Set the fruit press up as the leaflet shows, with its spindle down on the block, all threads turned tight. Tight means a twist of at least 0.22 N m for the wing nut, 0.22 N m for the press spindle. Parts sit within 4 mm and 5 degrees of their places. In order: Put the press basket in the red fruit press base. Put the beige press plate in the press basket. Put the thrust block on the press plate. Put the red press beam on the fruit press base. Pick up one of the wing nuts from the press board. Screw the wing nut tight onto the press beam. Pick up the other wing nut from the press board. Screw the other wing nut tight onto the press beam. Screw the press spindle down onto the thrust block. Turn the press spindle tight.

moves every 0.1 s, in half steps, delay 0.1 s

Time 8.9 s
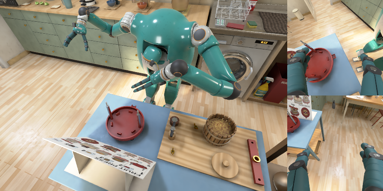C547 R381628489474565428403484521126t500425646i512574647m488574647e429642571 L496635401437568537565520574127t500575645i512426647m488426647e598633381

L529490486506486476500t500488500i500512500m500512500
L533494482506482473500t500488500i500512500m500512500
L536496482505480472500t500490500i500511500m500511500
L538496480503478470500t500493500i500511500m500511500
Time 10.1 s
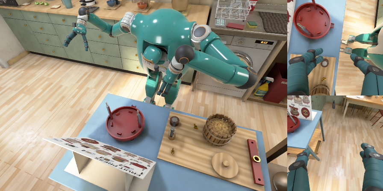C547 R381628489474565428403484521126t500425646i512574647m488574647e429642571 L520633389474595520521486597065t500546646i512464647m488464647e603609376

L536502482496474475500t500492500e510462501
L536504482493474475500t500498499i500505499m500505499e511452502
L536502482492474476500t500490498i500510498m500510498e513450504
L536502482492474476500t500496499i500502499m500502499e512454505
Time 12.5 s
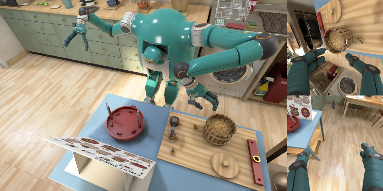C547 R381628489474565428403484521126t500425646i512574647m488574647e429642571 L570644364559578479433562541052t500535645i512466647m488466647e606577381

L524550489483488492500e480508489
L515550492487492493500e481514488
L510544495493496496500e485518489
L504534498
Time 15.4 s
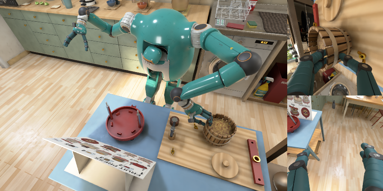C547 R381628489474565428403484521126t500425646i512574647m488574647e429642571 L574674361568569475435572525018t500518646i512484647m488483647e595590374

Lt500495498i500504498m500504498
Lt500484493i500511495m500512495
Lt500474487i500518491m500518491
Lt500473486i500520490m500521490
Lt500475487i500521490
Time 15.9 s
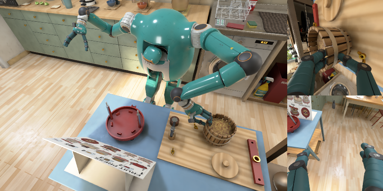C547 R381628489474565428403484521126t500425646i512574647m488574647e429642571 L574674361567570475435572525012t500515644i512486646m488486646e596590374

Lt500477488
hold
hold
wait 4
L500478500
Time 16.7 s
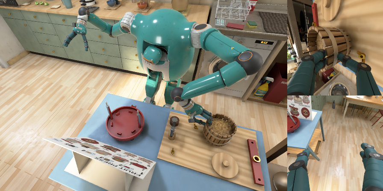C547 R381628489474565428403484521126t500425646i512574647m488574647e429642571 L574674361567570475434571525011t500514644i512486646m488486646e596590374

L499454501
L496430502
L489412503498502496500e503454511
L482400505500504497500e496432516
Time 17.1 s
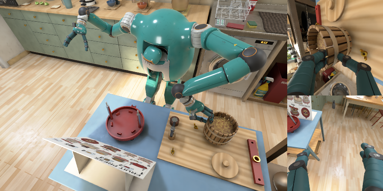C547 R381628488474565428403484521126t500425646i512574647m488574647e429642571 L574666361566571475434570525011t500514644i512487646m488486647e599586375

L472398507501508499500e486426517
L459402511501512499500e478424518
L448408517503516500500e467426518
L434418521504520501500t500477489m500521489e459438514
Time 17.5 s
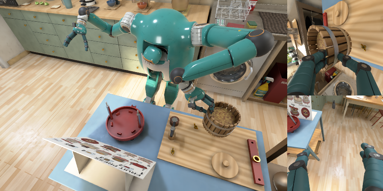C547 R381628489474565428403484521126t500425646i512574647m488574647e429642571 L567643363562574472434568532011t500514644i512487646m488486647e597566381

L423430524504526501500e451444512
L413444526503530503500e437446512
L407456526503532506500e435456514
L405466529502532504500e431470507
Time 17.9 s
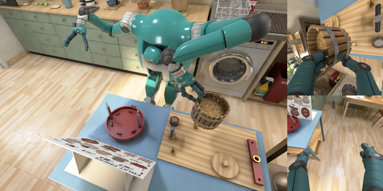C547 R381628489474565428403484521126t500425646i512574647m488574647e429642571 L552631368553577465438564546010t500514644i512488646m488486647e590558383

L403472530500534503500e429478505
L403474530500534503500e428480507
L403476530499536501500e428482510
L403478530496536502500e428484512
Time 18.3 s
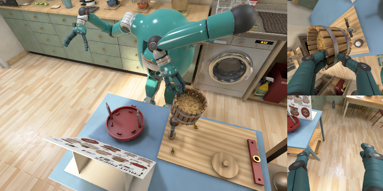C547 R381628489474565428403484521126t500425646i512574647m488574647e429642571 L531625374539581456449559562010t500514644i512488646m488486647e576553385

L403484530496536502500e426488515
L403484530494534500500e424488520
L405484529492534500500e424490522
L405488529490536499500m500522488e424492522
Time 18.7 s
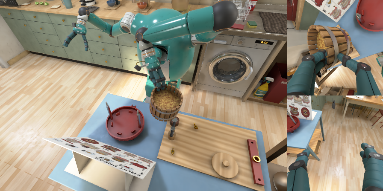C547 R381628489474565428403484521126t500425646i512574647m488574647e429642571 L509622380525581446466559573010t500514644i512488646m488486647e561550387

L406490530489536498500e425496528
L408494531487534499500e425498528
L409496530486532498500e430504531
L417498527486530498500e435506532
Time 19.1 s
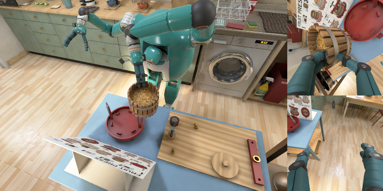C547 R381628489474565428403484521126t500425646i512574647m488574647e429642571 L486621387508577436489564576010t500514644i512488646m488486646e542551394

L429502524486526498500t500478490e444506530
L440506520487522499500e451506529
L450508516487518499500e457508526
L465512511490512499500e467510518
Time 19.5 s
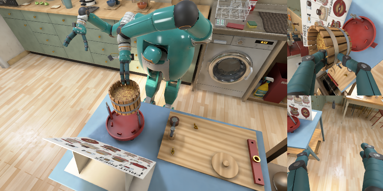C547 R381628489474565428403484521126t500425646i512574647m488574647e429642571 L472622391498573431502569573010t500514644i512488646m488487646e534552398

L479510508492508500500e476508514
L493508504e488504508
Le492500506
hold
